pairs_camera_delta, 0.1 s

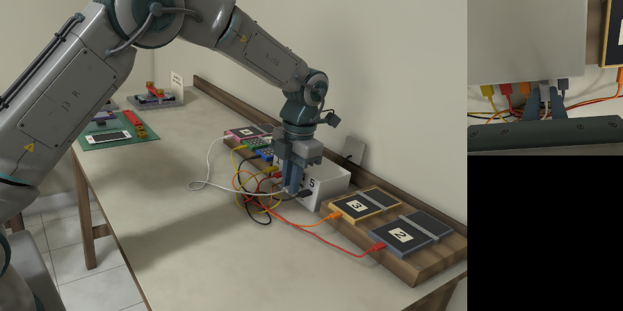R 125 65 805, -6 89 44, 52 41 -75, 15. Base. Camera 1278, 8 -89 -44

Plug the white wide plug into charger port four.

position x=+2 y=-1 z=+2 grip=-15 | base forward=+0 left=+0 turn_left=+0.0
